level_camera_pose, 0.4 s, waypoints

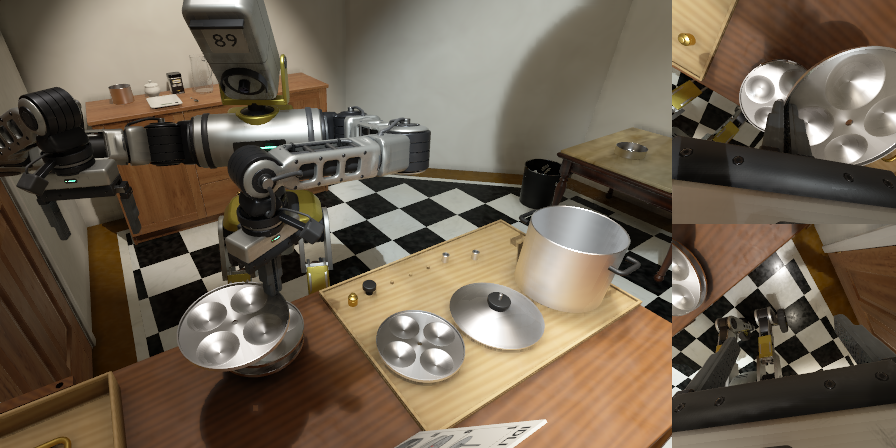R -424 381 575, 0 100 0, -99 0 -14, 110. L -113 441 487, 1 100 0, -61 1 -79, 4. Base. Camera 638, -1 55 84, 100 2 0
R394595394500600500401500486110 L472610372501600500439501421004 B500500500

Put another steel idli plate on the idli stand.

L471615372500600500439500421000
